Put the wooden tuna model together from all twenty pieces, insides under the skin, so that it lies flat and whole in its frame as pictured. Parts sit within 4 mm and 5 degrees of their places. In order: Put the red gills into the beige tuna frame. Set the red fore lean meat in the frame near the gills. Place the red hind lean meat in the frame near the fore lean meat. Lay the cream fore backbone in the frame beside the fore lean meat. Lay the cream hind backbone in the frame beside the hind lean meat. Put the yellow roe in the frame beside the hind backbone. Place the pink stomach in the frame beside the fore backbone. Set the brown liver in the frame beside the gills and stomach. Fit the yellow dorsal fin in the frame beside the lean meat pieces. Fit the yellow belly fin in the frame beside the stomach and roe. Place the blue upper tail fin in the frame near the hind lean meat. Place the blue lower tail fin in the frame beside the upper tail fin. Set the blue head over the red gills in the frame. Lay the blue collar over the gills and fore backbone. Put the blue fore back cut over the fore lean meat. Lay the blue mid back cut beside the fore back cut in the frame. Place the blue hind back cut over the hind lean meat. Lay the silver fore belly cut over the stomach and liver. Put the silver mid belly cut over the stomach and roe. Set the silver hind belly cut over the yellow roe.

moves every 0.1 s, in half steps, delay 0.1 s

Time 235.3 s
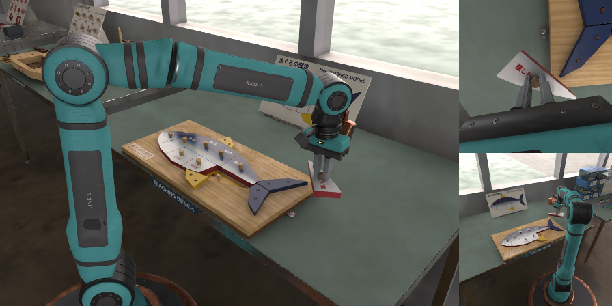C530 R553644464500600500429501571015

R381496549502620501500
R381498549500620500500
R380498550500620500500
R380498550500620500500
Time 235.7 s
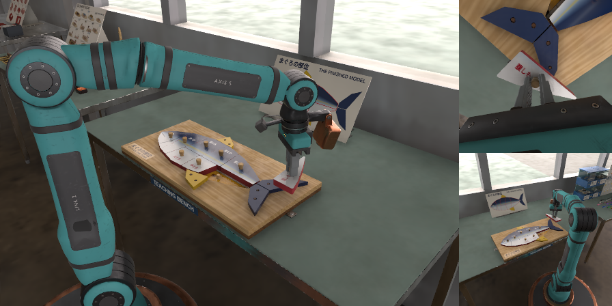C530 R535643472500600500486500599015

R381496549500620500500
R381496549502620501500
R381496549502620501500
R381498549502620501500
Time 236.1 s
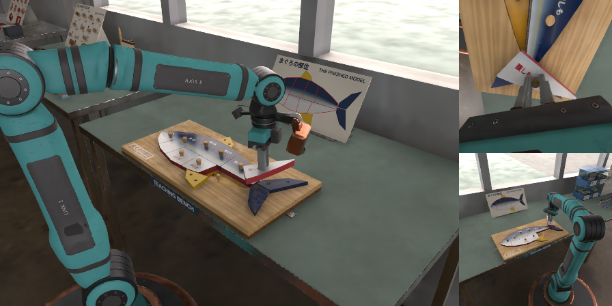C530 R517643480501600500549500587015

R381498549500618500500
R390504544500610500500
R402512540501598503500
R426520531501576503500
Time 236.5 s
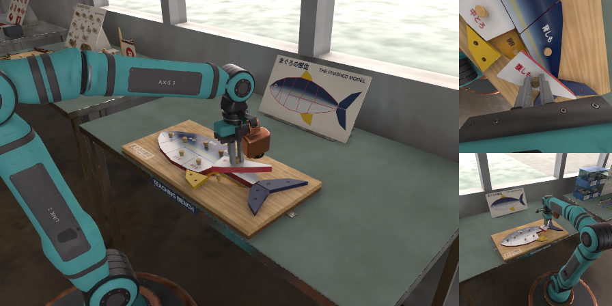C530 R499644487501600500591499542015

R447526521501554503500
R469526511500532500500
R485524504
hold
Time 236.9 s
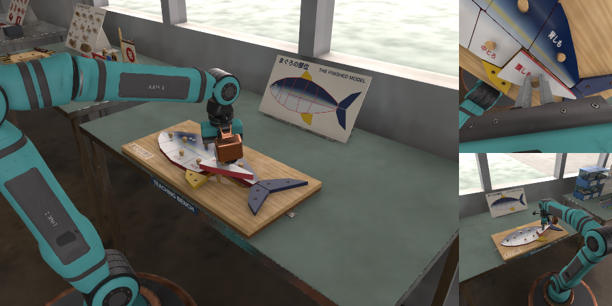C530 R491648491500600500599500514015

R498508499
R498502499
hold
hold
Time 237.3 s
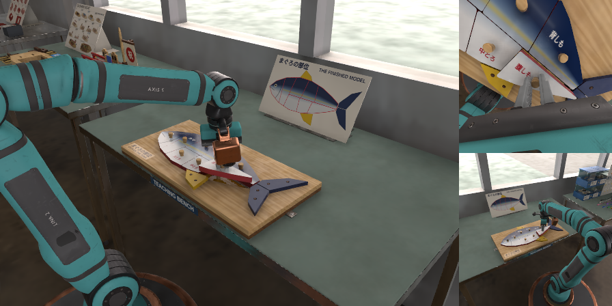C530 R490650491500600500599500512015

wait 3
R501498498
hold
hold
R499502497
R499506497
R499510497
R501510498
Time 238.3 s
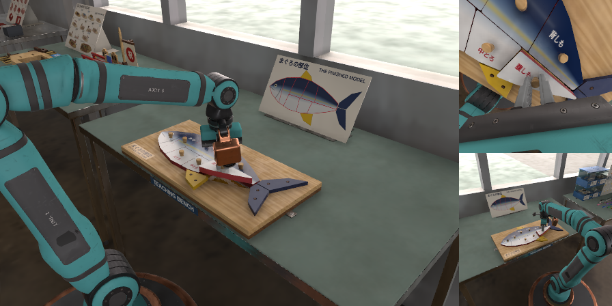C530 R490650491500600500599500512015

R500510500
R499508502
R499506502
R500506500
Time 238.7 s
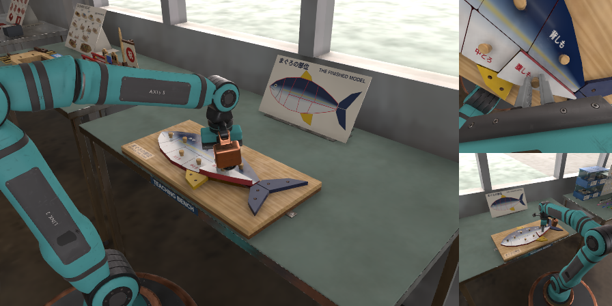C530 R491652491500600500599500512015

R500506500
R500508500
R497508501
R498508499
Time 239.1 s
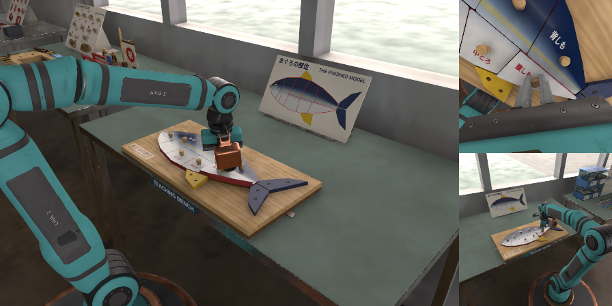C530 R491654491500600500599500512015

R498508499
R499510497
R499508497
R499508497
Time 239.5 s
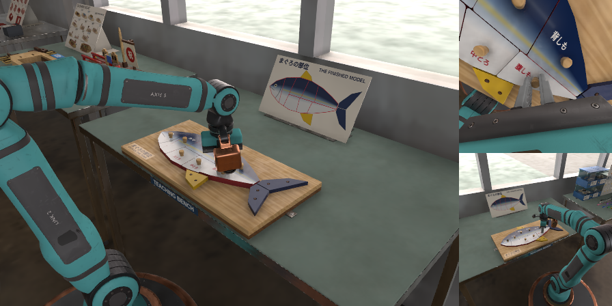C530 R491655491500600500599500512015

hold
hold
hold
R498500499502500501517
hold
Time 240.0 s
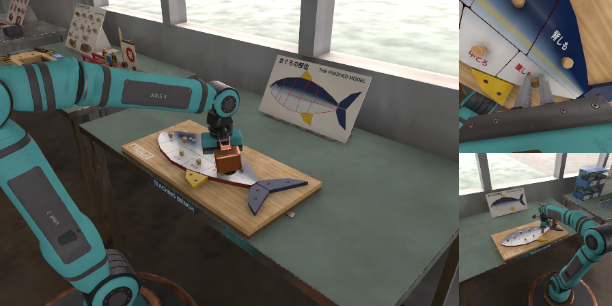C530 R491656491500600500599500512015

hold
hold
R499490497
R499474497
R498450499
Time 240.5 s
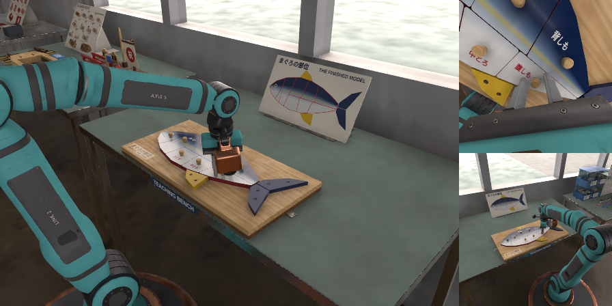C530 R491656491500600500599500512032

R497428501
R497408507500500500528
R494392513
R492382523
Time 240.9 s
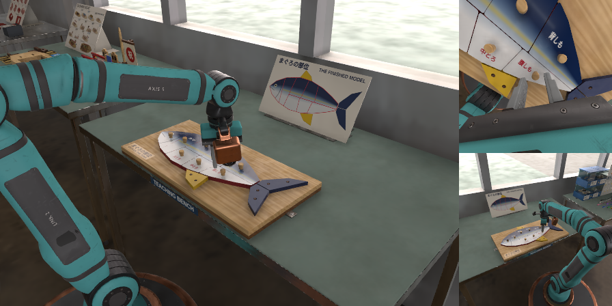C530 R490647491500600500599500512044

R488374532
R486374542
R485376550
R483384554
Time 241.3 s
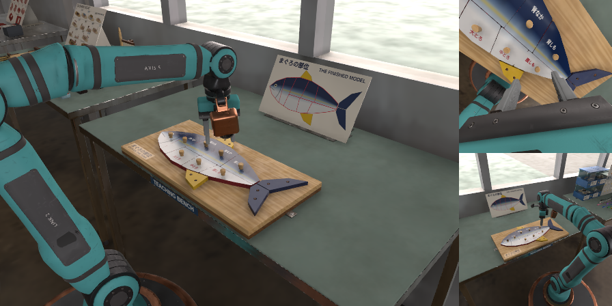C530 R489629496500600500599500512060

R483396554
R486414548
R489434541
R492456529
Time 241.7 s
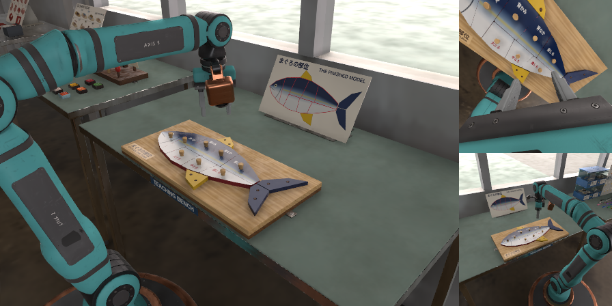C530 R487612504500600500599500512060

hold
hold
hold
hold
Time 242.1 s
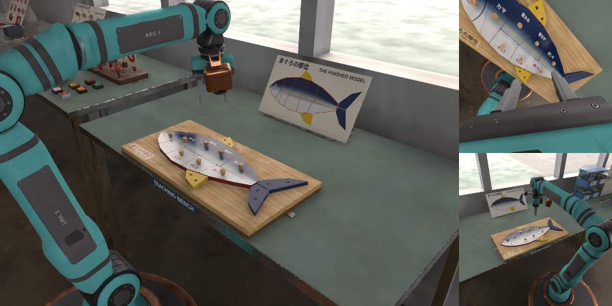C530 R486606508500600500599500512060

hold
hold
hold
hold
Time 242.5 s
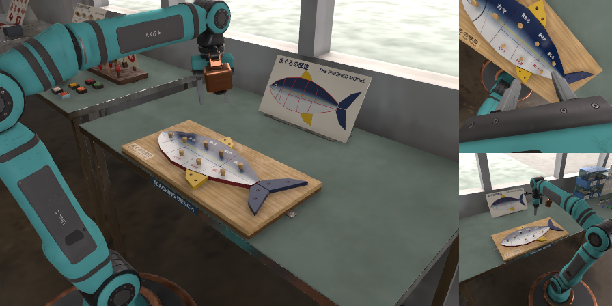C530 R486606508500600500599500512060

hold
hold
hold
hold
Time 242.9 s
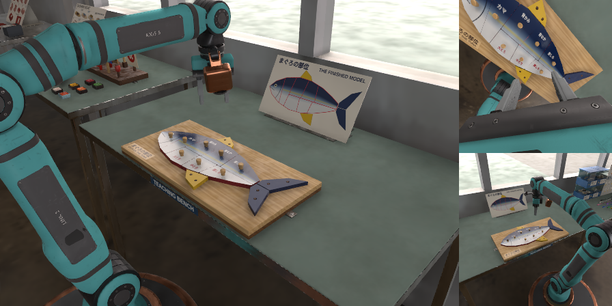C530 R486606508500600500599500512060

done
